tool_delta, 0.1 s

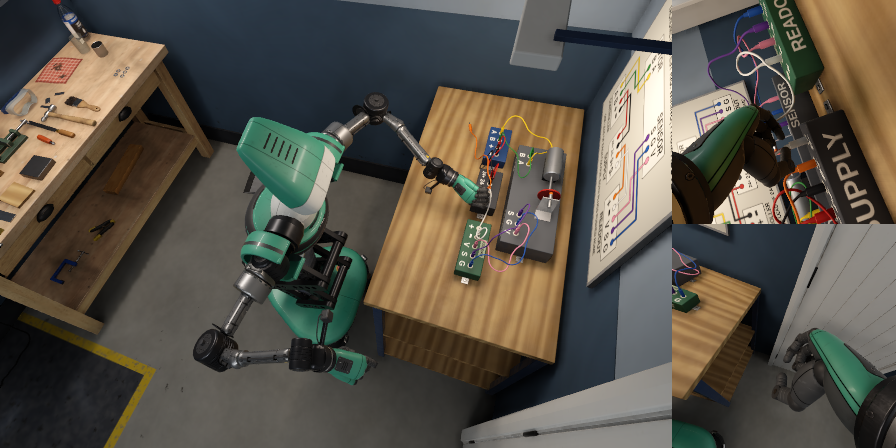R -63 1116 229, 13 94 32, 91 2 -42, 9, tips 18 30 106, 18 64 108, 6 44 74, -10 40 66, -21 39 59. L 404 1256 806, 91 38 16, -19 3 98, 4, tips 18 -33 106, 18 -61 107, 6 -43 74, -10 -40 66, -21 -39 59. Base. Camera 1347, -10 86 50, 99 11 0

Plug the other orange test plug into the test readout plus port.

R500500500500500500499t500500500i500500500m500500500r500500500l500500500 L497501469499501499502t500503500i500497500m499500500r500500501l500500500 B500500500
